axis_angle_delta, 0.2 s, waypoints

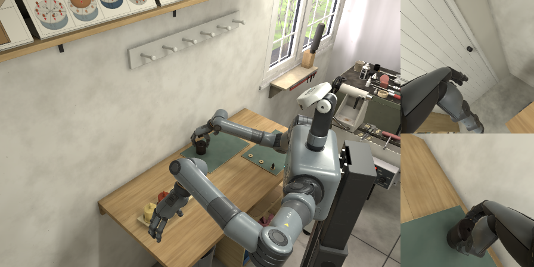R 575 -449 947, -2 -1 -100, 100 -1 -2, 51, tips 17 13 123, 27 80 125, 6 80 125, -14 43 56. L 507 339 1230, 0 -1 -100, -56 -83 1, 96, tips 17 13 122, 29 -106 123, 6 -107 125, -18 -107 121. Camera 236 1042 2169, 18 -78 -60, -97 -24 2

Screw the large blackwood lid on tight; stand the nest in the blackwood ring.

right position: 0.1 -0.1 0.3; rotation: 0.02 -0.01 1.00 29.0; gripper: 3.6; thumb: 0.4 3.9 -1.1; index: -0.2 -2.0 -0.4; middle: 0.0 -2.0 -0.6; ring: 0.0 0.0 0.0
left position: 0.0 0.0 0.0; rotation: 0.75 -0.40 0.53 0.1
